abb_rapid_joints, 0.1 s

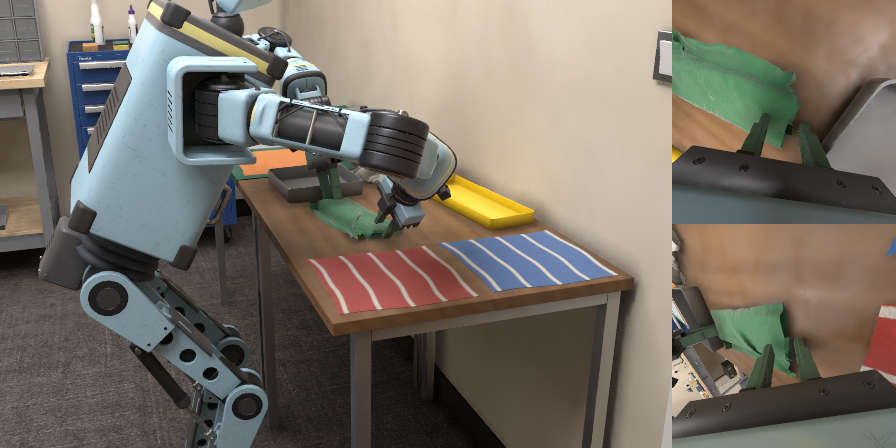R joints 116 52 -111 113 -65 43 -152, 419 -129 808, -14 62 -77, 17 -75 -64, 29. L joints 125 46 -119 132 -109 49 -77, 377 118 809, 8 -35 -93, -20 91 -36, 40. Torso joints 378. Base. Camera -146 -1612 1381, 28 90 -34, 95 -30 -1
T_ROB_R: MoveAbsJ [115.5,52.4,-111.0,112.8,-64.6,42.9,-151.7], vmax, fine, tool0;
T_ROB_R: g_MoveTo 28.8;
T_ROB_L: MoveAbsJ [125.1,46.0,-119.0,132.3,-109.4,48.6,-76.9], vmax, fine, tool0;
T_ROB_L: g_MoveTo 39.8;
Set_torso [377.7];
Set_base [0.0,0.0,0.0];

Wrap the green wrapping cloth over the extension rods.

T_ROB_R: MoveAbsJ [115.6,52.0,-111.1,112.9,-64.9,42.7,-151.1], vmax, fine, tool0;
T_ROB_L: MoveAbsJ [124.7,44.9,-119.0,131.6,-109.6,49.2,-76.3], vmax, fine, tool0;
